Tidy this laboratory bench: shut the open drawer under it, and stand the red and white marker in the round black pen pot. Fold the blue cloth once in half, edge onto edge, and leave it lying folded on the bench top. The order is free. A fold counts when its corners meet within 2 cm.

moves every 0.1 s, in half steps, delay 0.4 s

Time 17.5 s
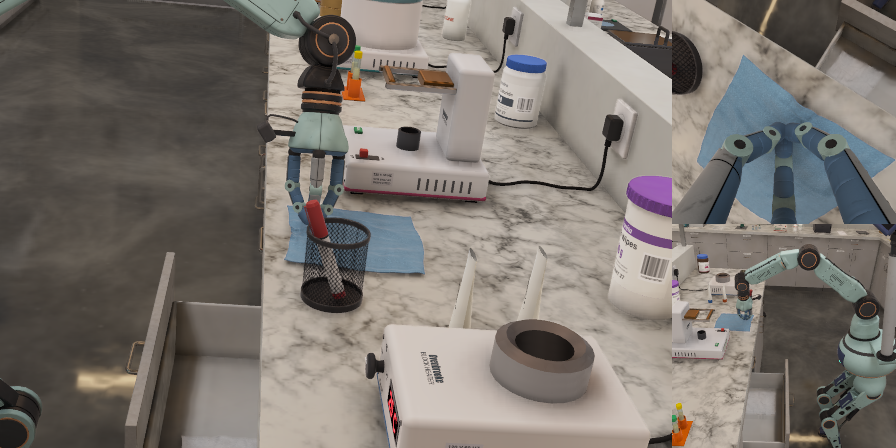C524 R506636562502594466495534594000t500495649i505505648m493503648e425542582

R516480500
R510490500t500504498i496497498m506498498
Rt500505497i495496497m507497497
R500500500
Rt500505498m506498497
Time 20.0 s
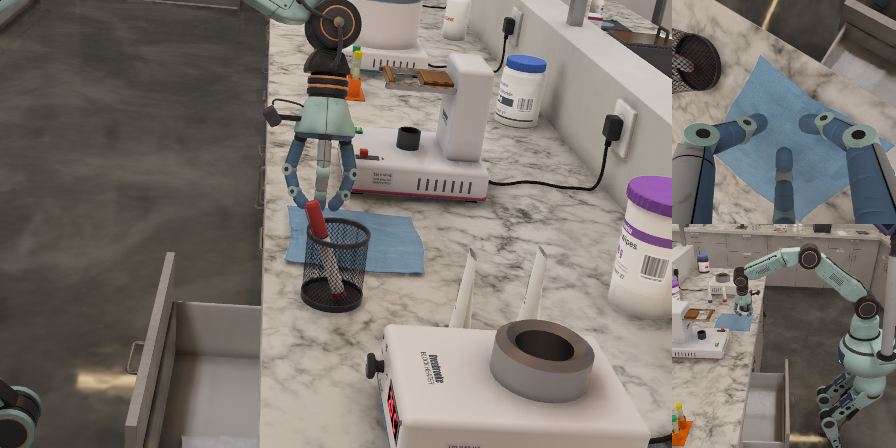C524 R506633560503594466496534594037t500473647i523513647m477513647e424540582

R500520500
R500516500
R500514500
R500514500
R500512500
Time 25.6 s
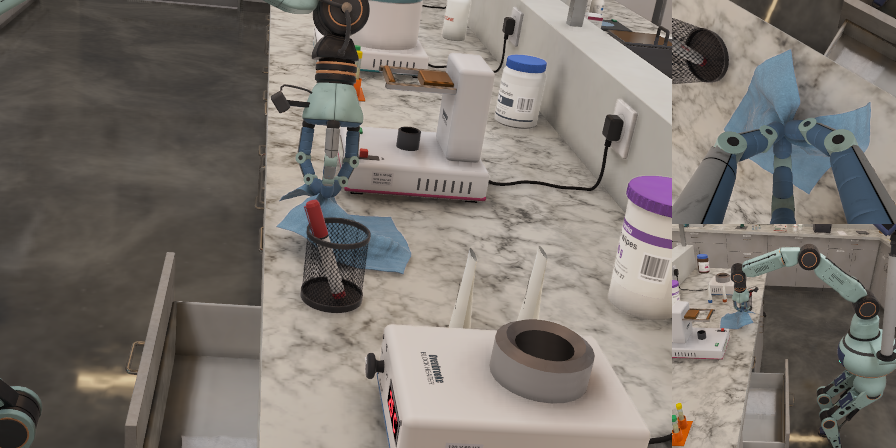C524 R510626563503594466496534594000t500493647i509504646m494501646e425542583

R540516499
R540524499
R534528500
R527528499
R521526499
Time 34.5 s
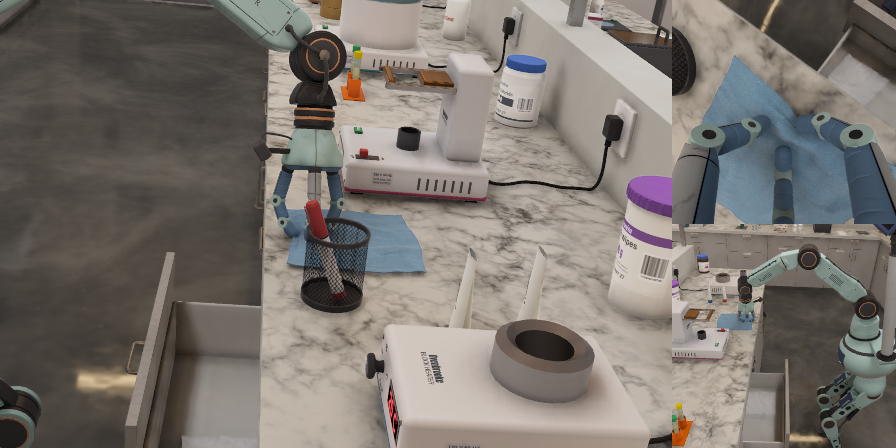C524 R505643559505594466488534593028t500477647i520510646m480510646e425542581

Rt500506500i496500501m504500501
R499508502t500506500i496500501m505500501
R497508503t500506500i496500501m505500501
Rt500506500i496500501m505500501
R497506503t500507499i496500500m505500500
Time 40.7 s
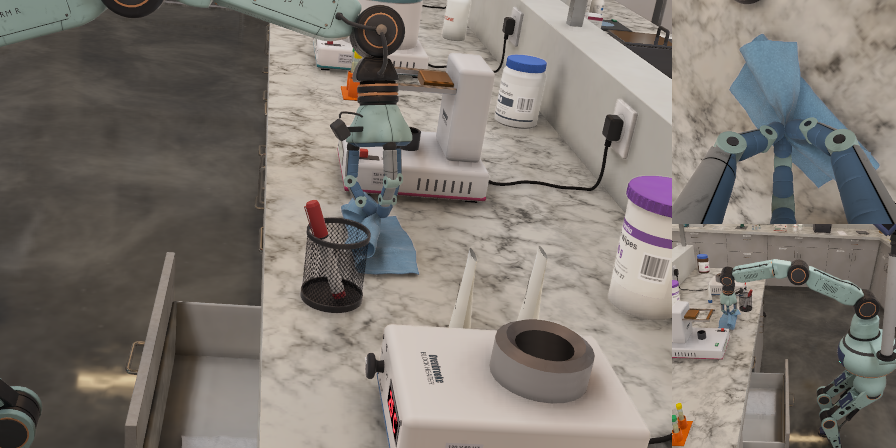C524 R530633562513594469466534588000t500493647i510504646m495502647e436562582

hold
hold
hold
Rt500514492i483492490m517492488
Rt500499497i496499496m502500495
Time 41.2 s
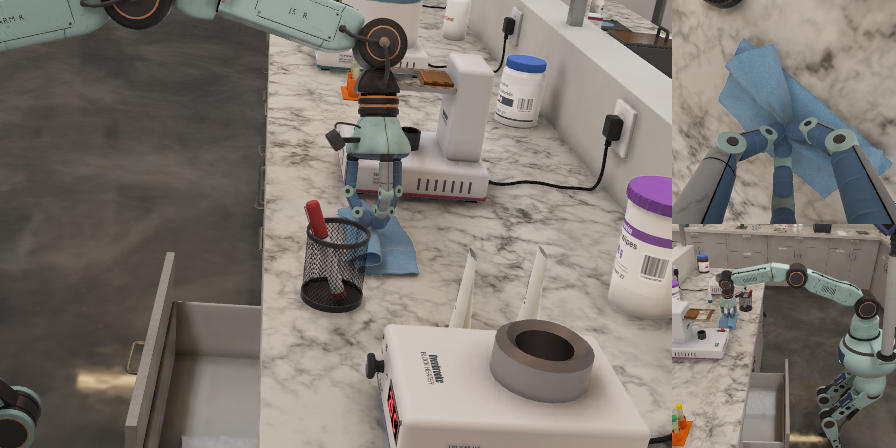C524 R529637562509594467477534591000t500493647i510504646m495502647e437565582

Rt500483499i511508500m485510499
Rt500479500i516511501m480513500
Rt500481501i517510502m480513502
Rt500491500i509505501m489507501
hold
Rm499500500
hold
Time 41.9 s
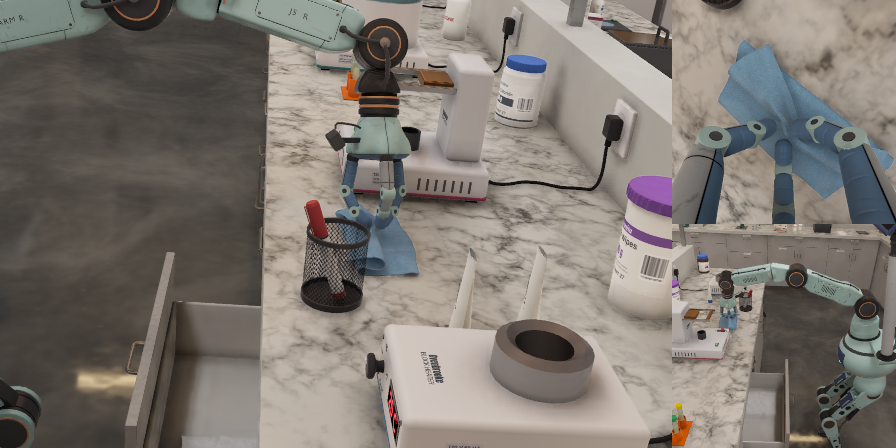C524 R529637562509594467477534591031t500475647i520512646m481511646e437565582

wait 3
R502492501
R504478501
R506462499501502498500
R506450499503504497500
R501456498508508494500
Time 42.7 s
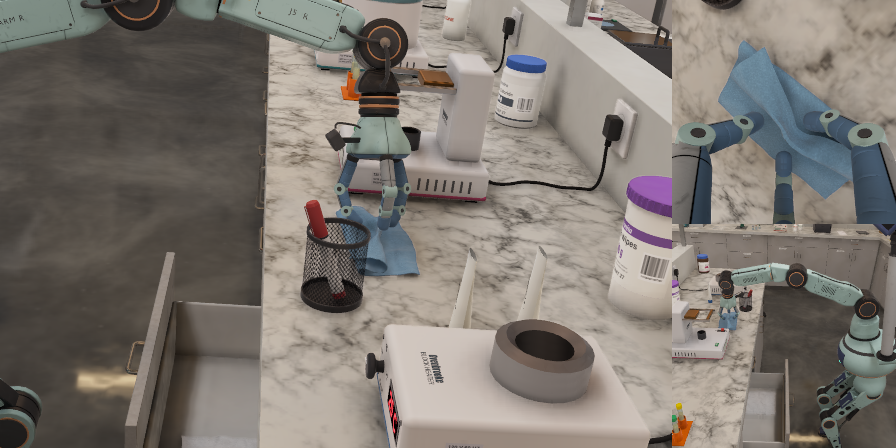C524 R530636562509594467477534591045t500470646i526515647m473515647e437565582

R493474499516514487500
R487490497521520481500
R483494496522522479500
R483498496524520481500
R483498496524520481500
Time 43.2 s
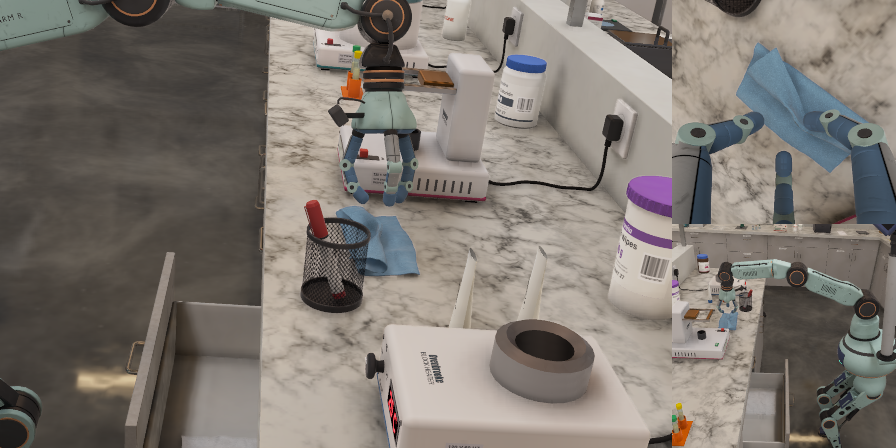C524 R531627562512595471483531594045t500470646i526515647m473515647e437564581

R483496496524522481500
R484496497524522481500
R484498497524522481500
R484500497522520482500
R483498496522520482500
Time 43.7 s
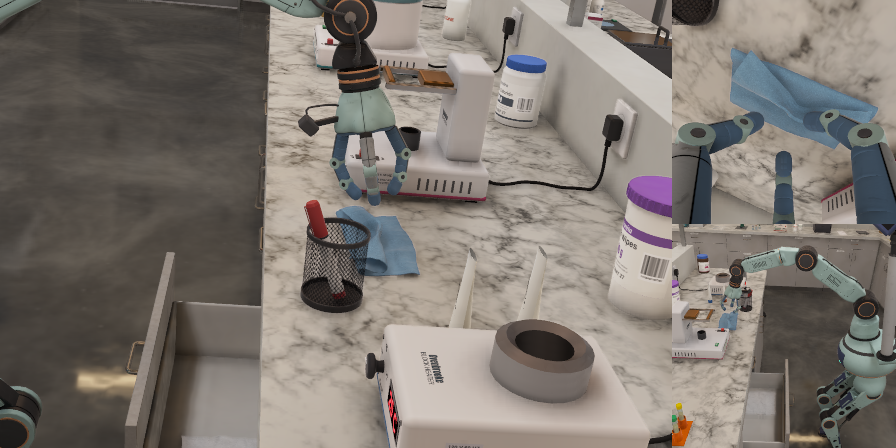C524 R526625562527596489508509599045t500470646i526515647m473515647e425542576

R483498499524520481500
R484498497520518483500
R488498498516514487500
R493500499509510492500
R498500499
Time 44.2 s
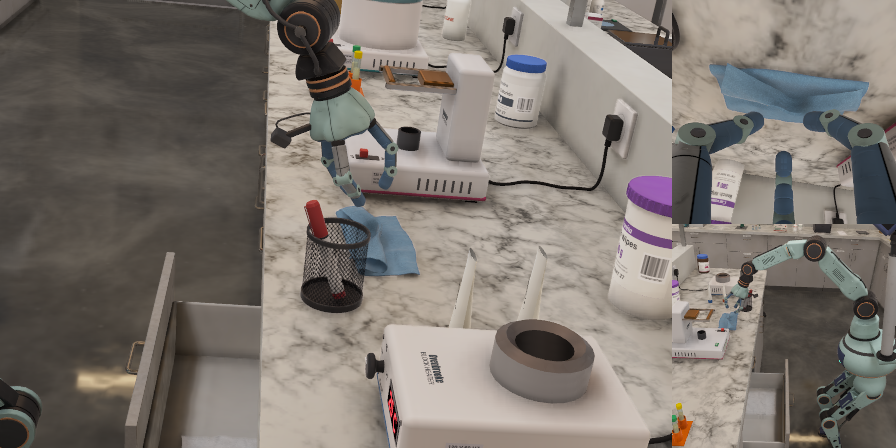C524 R522625562543590503527484595045t500470646i526515647m473515647e416532573

R500500500
hold
hold
R503518503t500488500i510506500m490506500
R505536504
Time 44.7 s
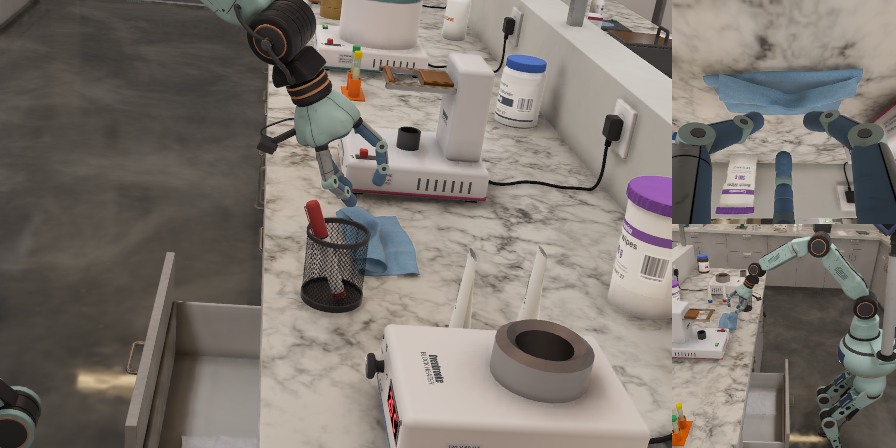C524 R520624561550587505533475591045t500470646i526515647m473515647e413529572

R507552504
R510558503
R515552504
R519536502
R523520504
R527508505
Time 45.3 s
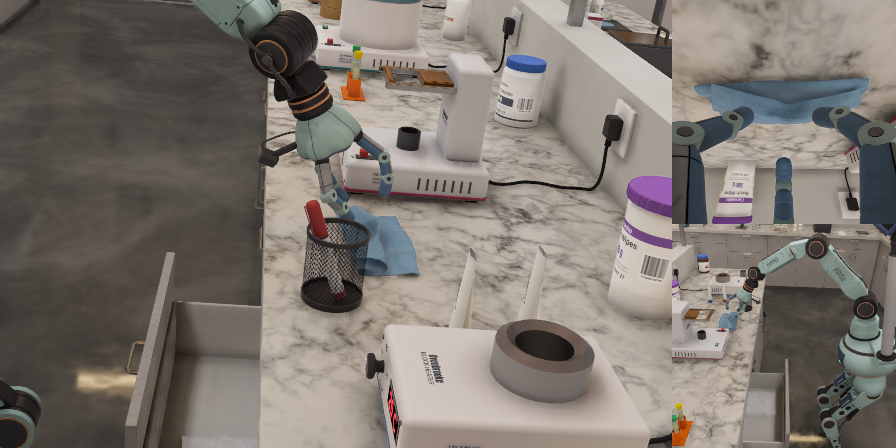C524 R522633562549587505533475591067t500458646i535520647m464520647e418534572

R532502506
R533502504
R533500504
R532500503
R532500503
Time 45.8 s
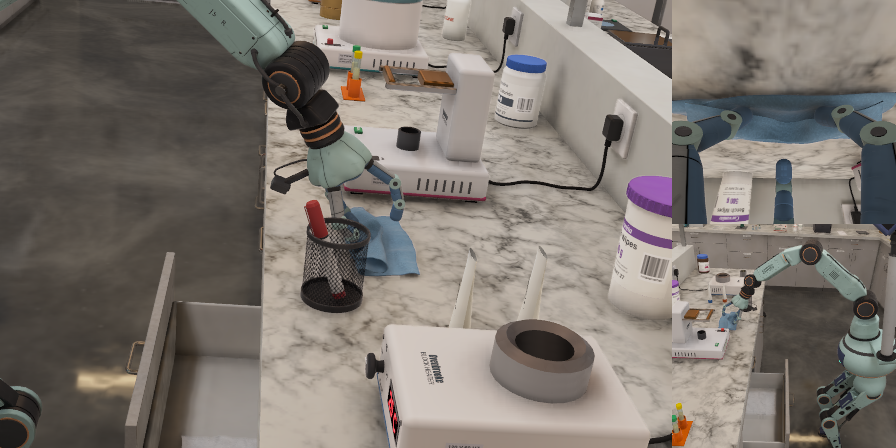C524 R528640563549587505533476591068t500458646i536521647m463521647e423541572

R533500504
R533500504
R533498504
R532492503
R529486503
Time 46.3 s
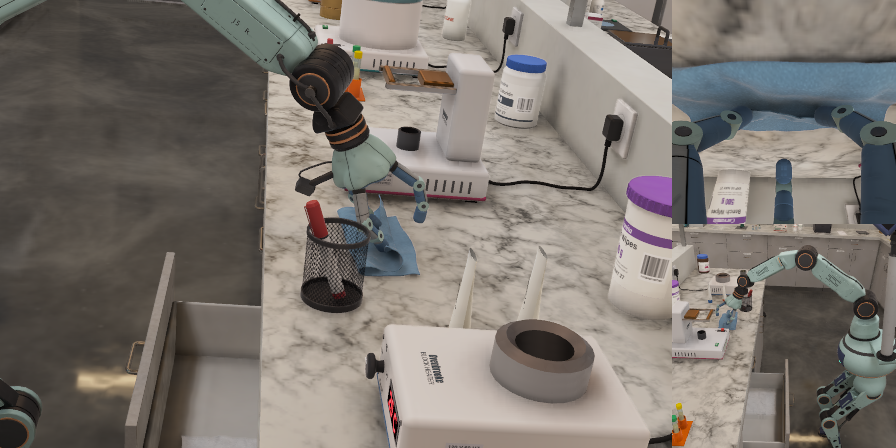C524 R537640564549587505533476591068t500458646i536521647m463521647e429548572

R523470504
R512456502
R490444500
R468440497
R438446493
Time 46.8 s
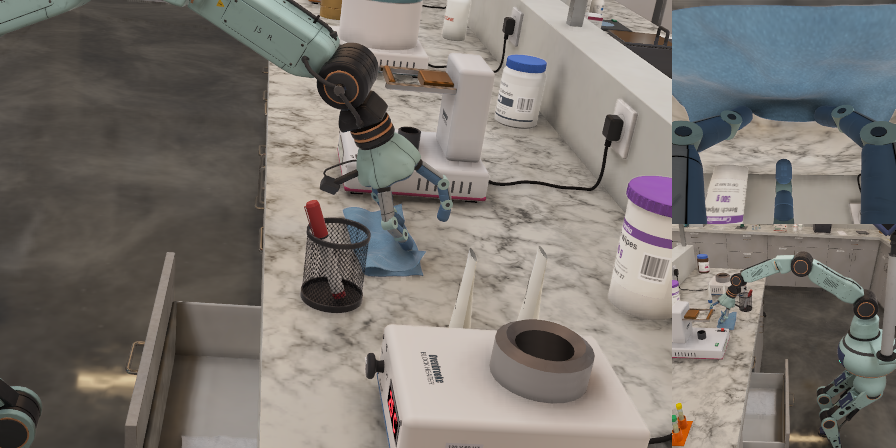C524 R545638565549587505533475591068t500458646i536521647m463521647e432555572

R415460490
R406466488
R412472490
R435480493
R463488495
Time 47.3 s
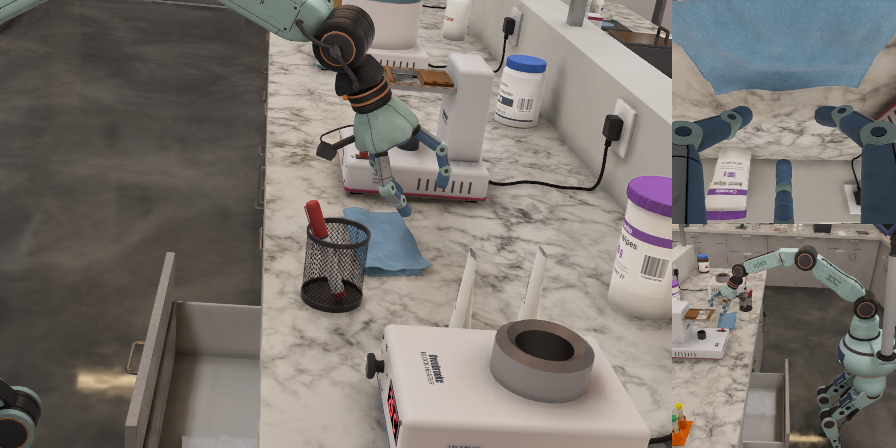C524 R537624564550586505533475591068t500458646i536521647m463521647e421538573

R484496497
hold
hold
hold
R511510493
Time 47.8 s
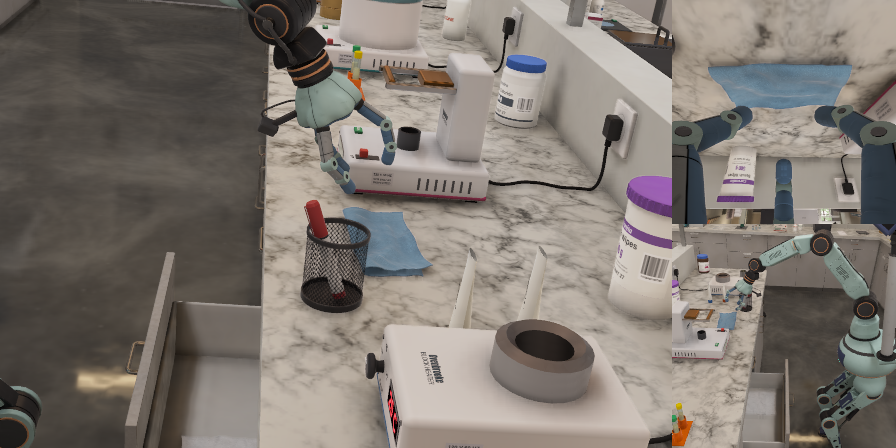C524 R519618562550586505533475591068t500458646i536521647m463521647e410526573

R524524486
R543544476
R554558469
R554566469
R544562475501500498500
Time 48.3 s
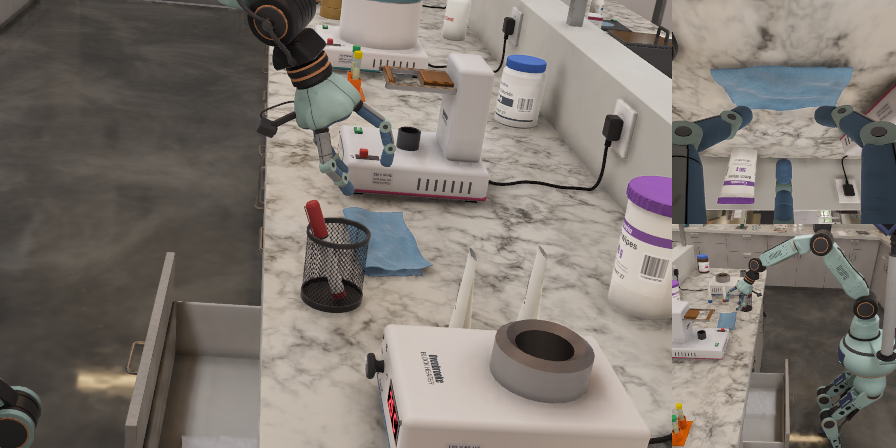C524 R522620561550587505533476591068t500458646i536521647m463521647e413529572

R526552485
R508540494
R496528499
R487516500
R484508500
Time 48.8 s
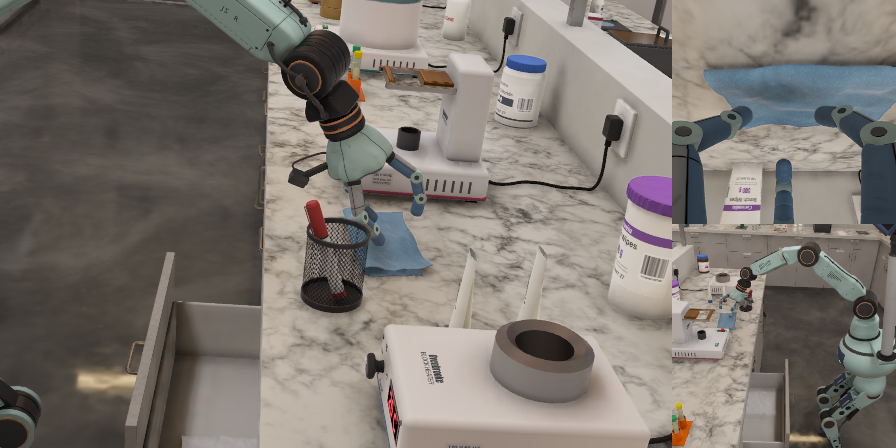C524 R533636554549587506533475591068t500458646i536521647m463521647e425544567

R486502499
R490500500
hold
hold
hold
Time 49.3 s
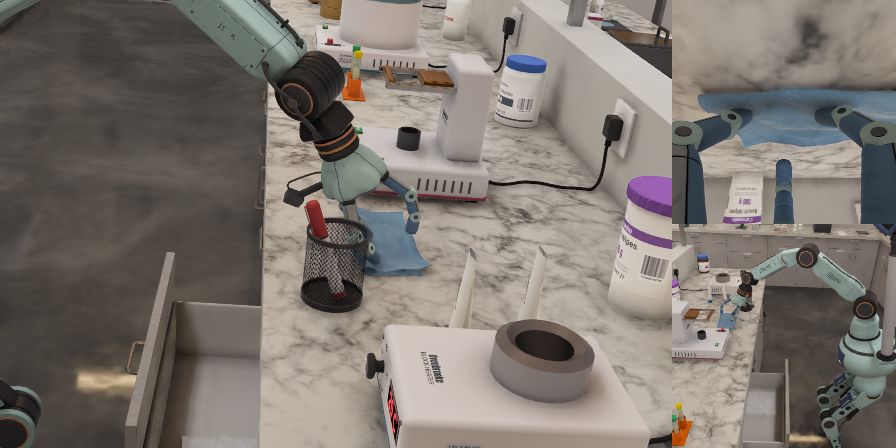C524 R531640553550587506533475591068t500458646i536521647m463521647e425544567

R493500499
R486498499
R488482498
R494462498
R491442498
R487428497
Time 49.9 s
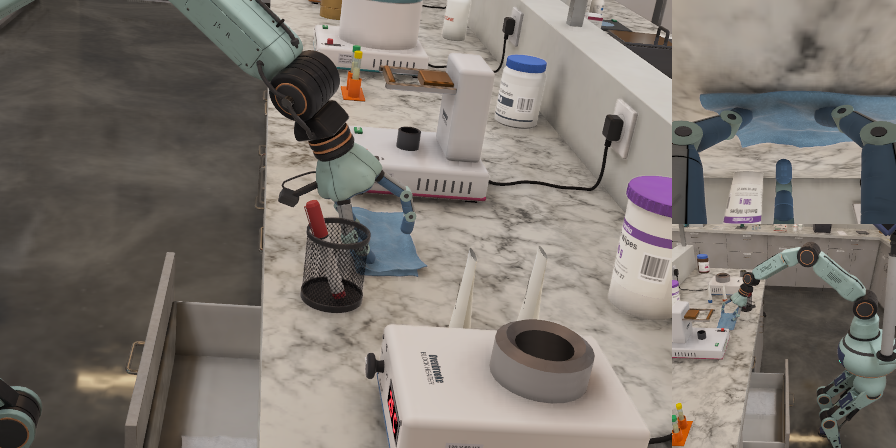C524 R529640553550587506533475591068t500458646i536521647m463521647e424542567

R481416495
R476414491
R481432492
R488460495
R496482499
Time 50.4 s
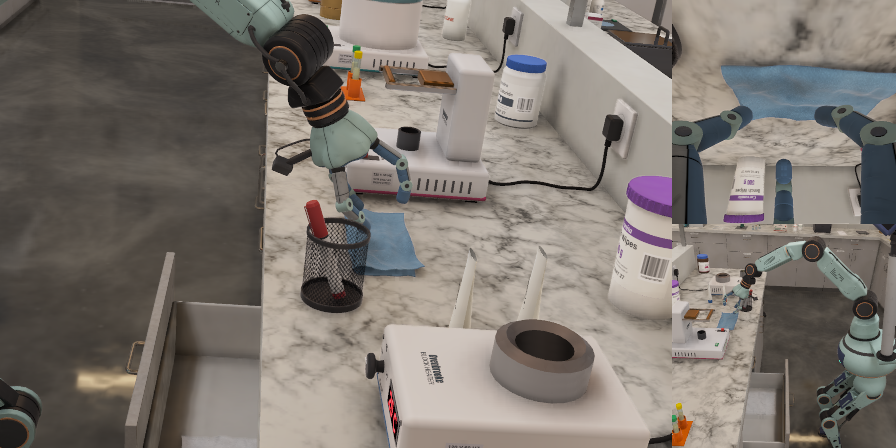C524 R526624553550587506533475591068t500458646i536521647m463521647e417534568

hold
hold
R503502500509516502500
R503502500519532502500
R503504500523538504500
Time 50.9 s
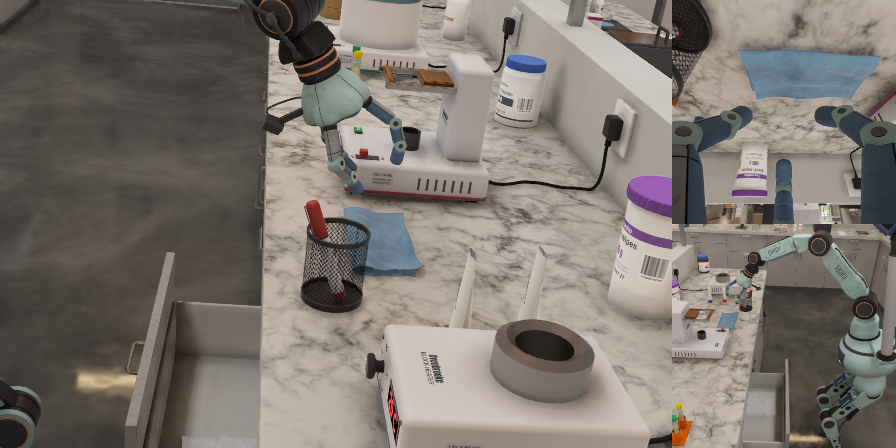C524 R523613551550587506533475591068t500458646i536521647m463521647e412529569

R503506500525540505500
R504508498526544506500
R505510497528546507500
R507510498528548507500
R508512499529550509500
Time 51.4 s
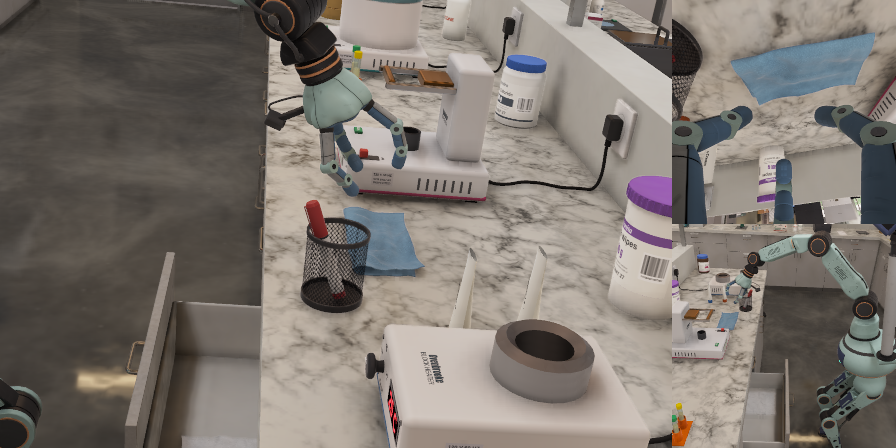C524 R523614551549587506556463574068t500458646i536521647m463521647e413530568

R510514498534554510500
R511516496534556510500
R511518496534560512500
R511520496535564514500
R514520496535566514500
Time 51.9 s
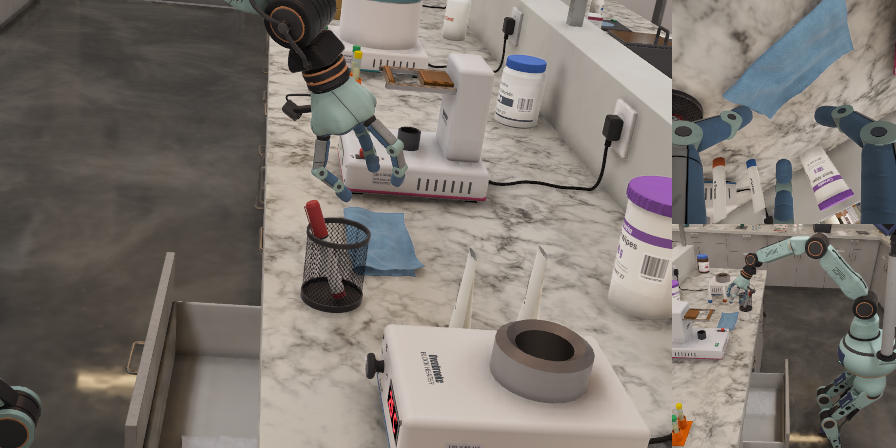C524 R525617551546588508582454534068t500458646i536521647m463521647e416532567

R514520496537568515500
R514522496536570517500
R514520496536572517500
R514520496536574517500
R512522495534574518500
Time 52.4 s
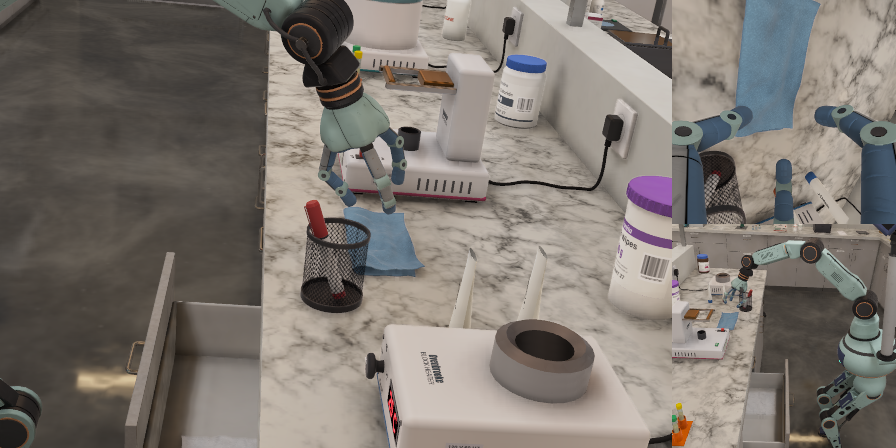C524 R528623550541591512586467461068t500458646i536521647m463521647e422540565

R512522495533572520500
R514520496532570518500
R514520496529570519500
R513518497527568517500
R510516498526566519500
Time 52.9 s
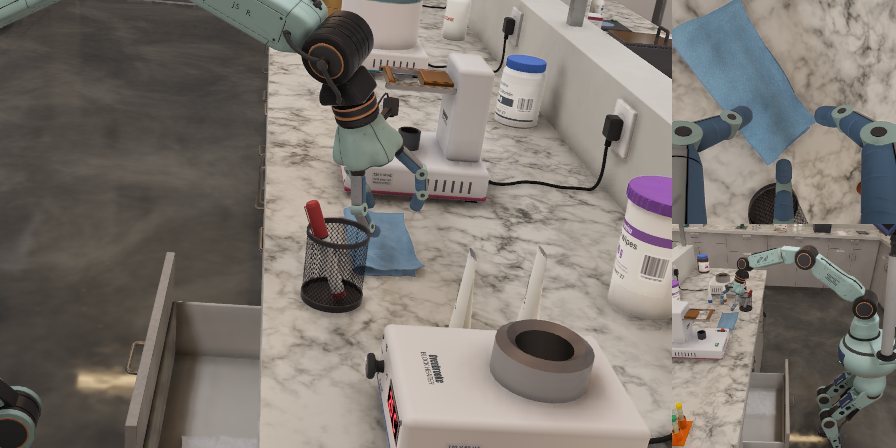C524 R531629549535592516542500409068t500458646i536521647m463521647e428550562

R510514498524562518500
R508512496521558515500
R507510498520556514500
R506510499518554515500
R506508499517550514500
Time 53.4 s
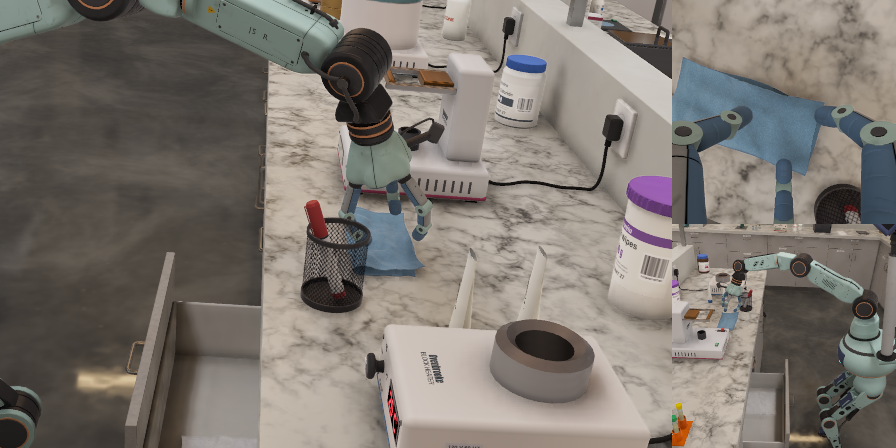C524 R534633548530593519479526406068t500458646i536521647m463521647e433561559

R504506498515546513500
R501504498514546511500
R501502498512544510500
R503500500511540509500
R502502501508524506500
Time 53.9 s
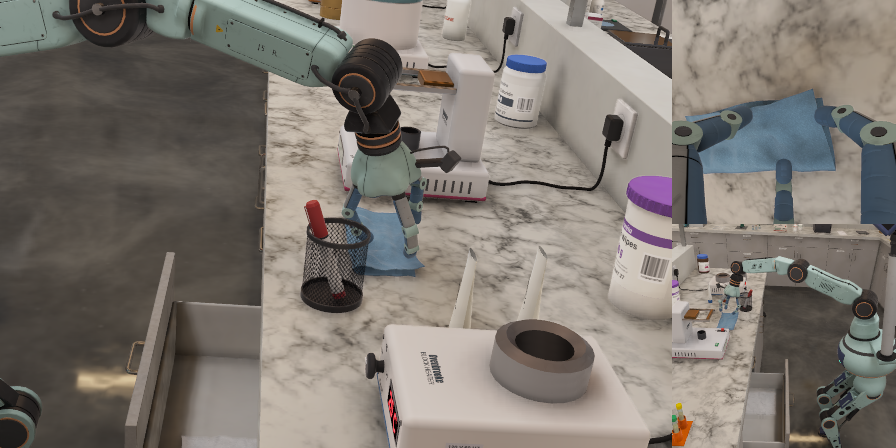C524 R536636548528594521434534433068t500458646i536521647m463521647e435567558

hold
hold
hold
R504510498498498499500
R507518498
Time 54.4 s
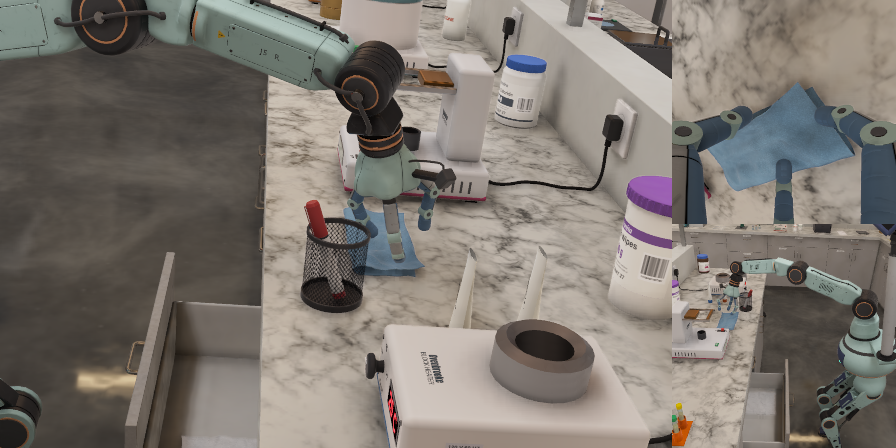C524 R536636548527594521417534457068t500458646i536521647m463521647e436569558

R506520499498498499500
R503518500498498499500
R500516500
R500514500
hold
R500504500
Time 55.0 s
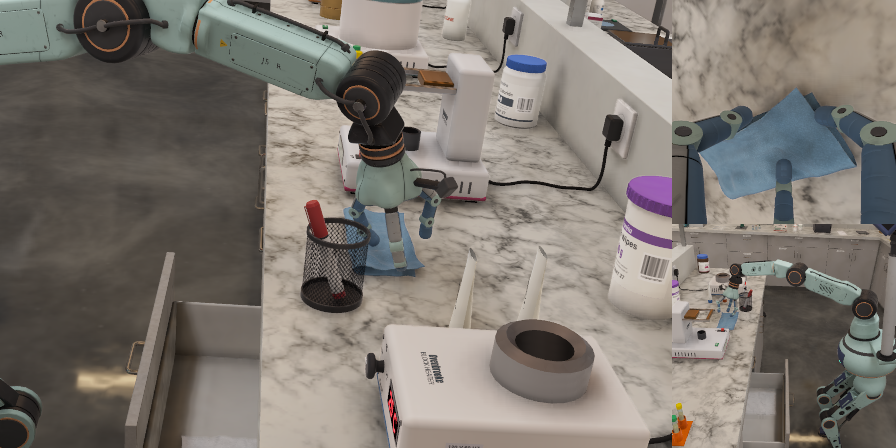C524 R537640547528594520418534455068t500458646i536521647m463521647e436572558

Ri501501500
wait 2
R500502500500496500500i501502501
R498502499500492500500
R496504499500488500500
R496504499503484500500i502502501
R496504499503484500500
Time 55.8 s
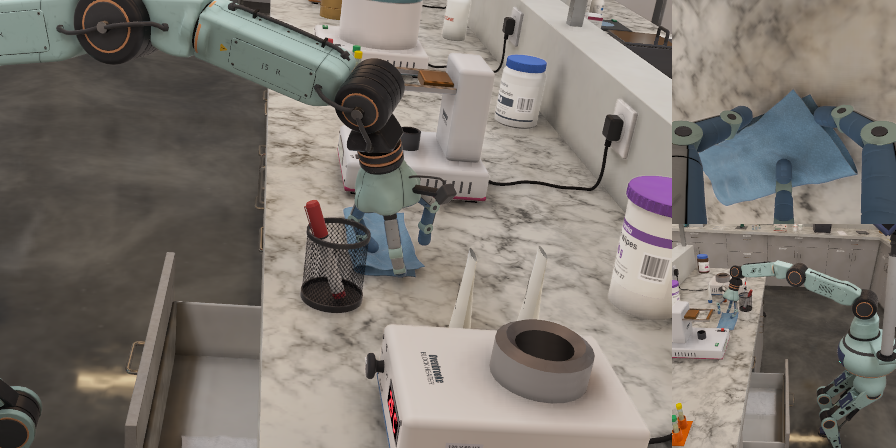C524 R537642547528594520418534454068t500458646i536520646m463521647e437572558

R496504499502486501500
R497504500500490500500
R497504500500492500500i503503501
hold
hold
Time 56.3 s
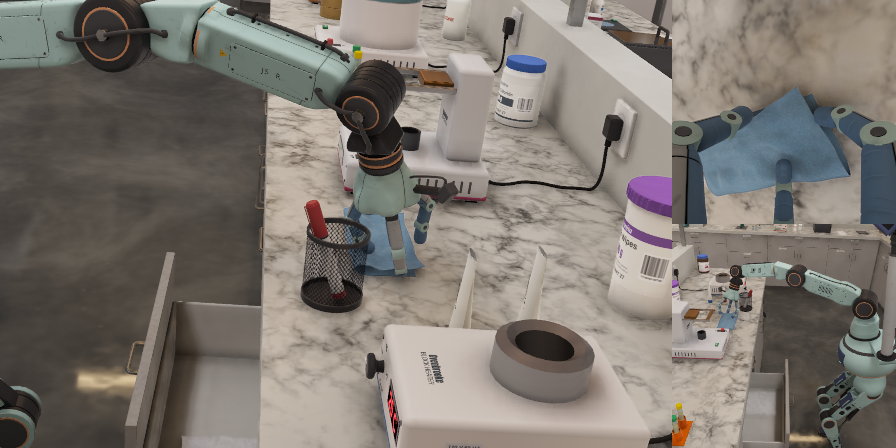C524 R536642547525594523424534445067t500458646i535520646m463521647e437575556

R500504500501500498500
R500506500500498497500
R498506499500496497500
R497504497503492497500i503503501
R495504496504488498500
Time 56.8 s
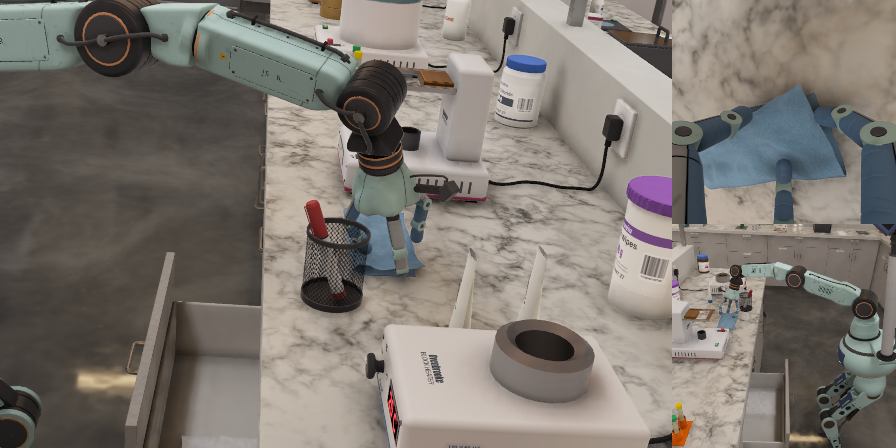C524 R536642547524594524427534441068t500458646i536521647m463521647e437575556

R495504496504486498500
R495504496504486498500i504503501
R496504499504488498500
R498504499
Ri504504501
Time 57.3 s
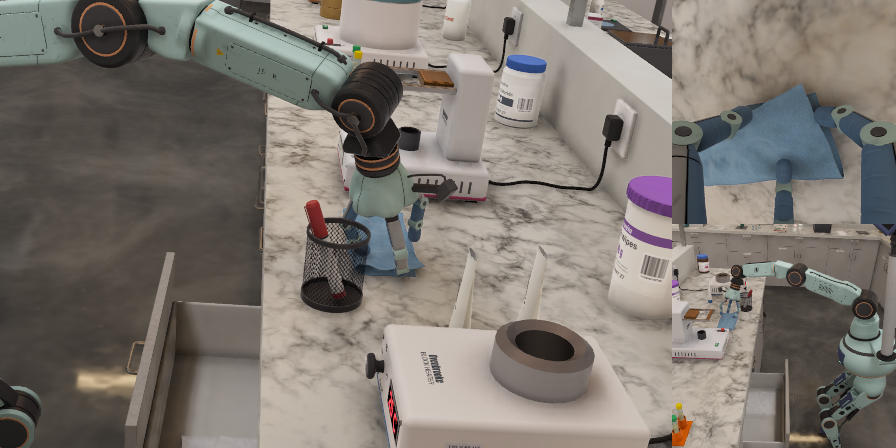C524 R535642547525593526432536436068t500458646i536520647m463521647e436574555

R500504500
hold
R500502500
R500490500
R500476500
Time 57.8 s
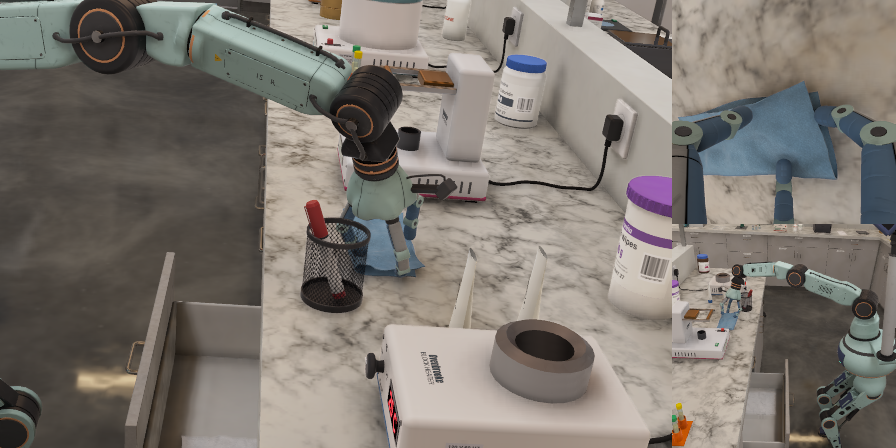C524 R534642547525592529437538432068t500458646i536521647m463521647e436574555

R500470500i500501500
R498472499i498498499
R500482500i497497499
hold
hold
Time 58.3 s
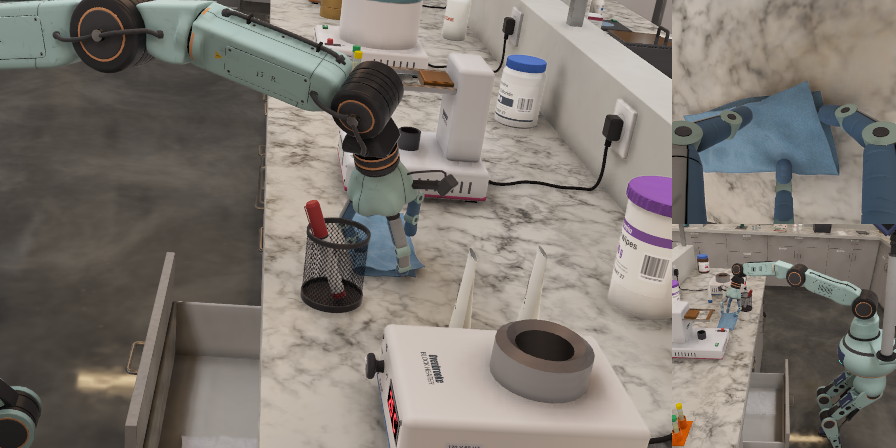C524 R534638547524592530437538433071t500458646i539524647m463521647e436573554

hold
R503500497490498500500t500506500i495497500m505497500
R507498495480496499500t500512500i490494500m510494500
R509498495473496501500t500512500i490494500m511494500
R512500492466496500500t500512500i490494500m511494500
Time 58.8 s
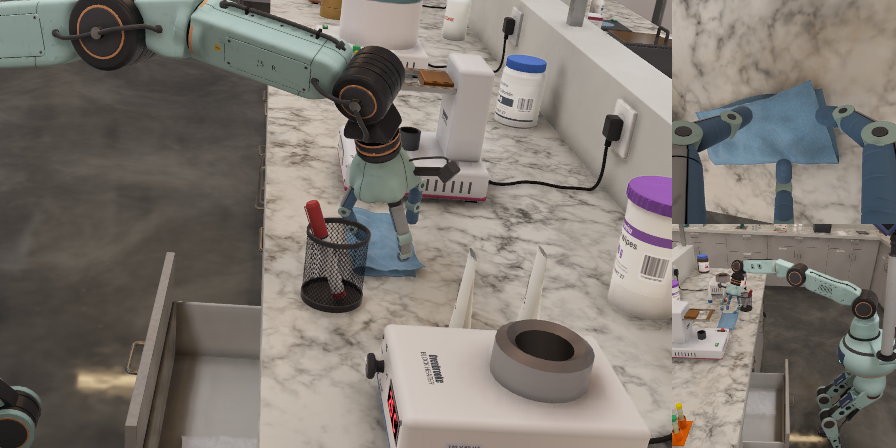C524 R534635547524592530437538433068t500458646i536521647m463521647e436573554

R513500490464494499500t500511500i490494500m510494500
R513498490464494499500t500504499i495497498m505497498
R515502492464496499500t500503500i497498500m504498500
R515504492462496499500t500503499i495497498m505497498
R512506492462494499500t500509497i489494496m511494496
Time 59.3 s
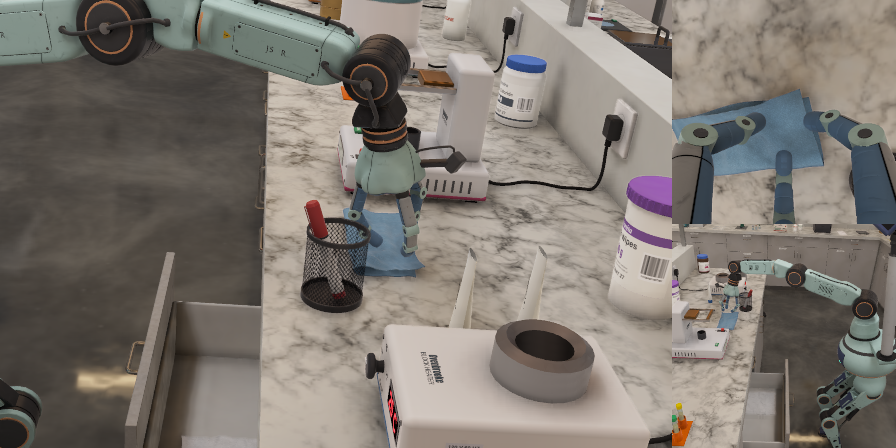C524 R537635544524597507440520422036t500475647i523513647m477513647e437572560

R512506492463494501500t500501500i499499500m502499500
R513508490464496499500t500505499i494497498m506497498
R515510492464496499500t500496502i504503503m495503503
R511508493472496500500i504502502
R507504495480498499500
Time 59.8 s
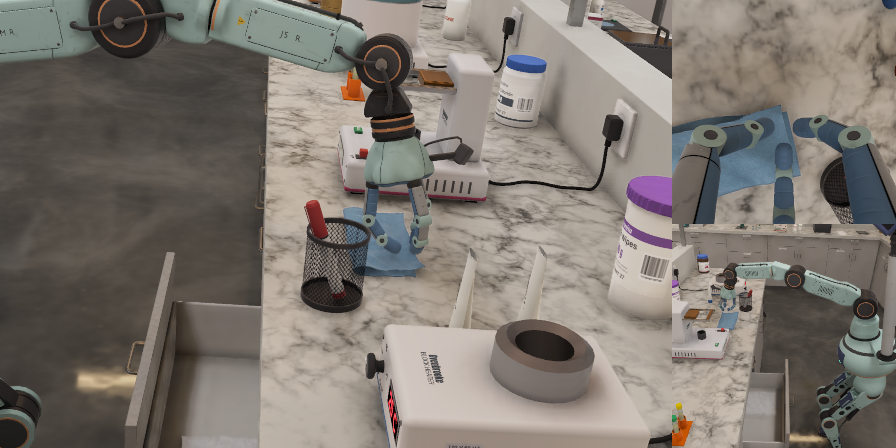C524 R540636541525594475445493417017t500482644i514508644m487508644e439572569

R504502495488498498500
hold
hold
R499510502500502500500
R500518500500504500500
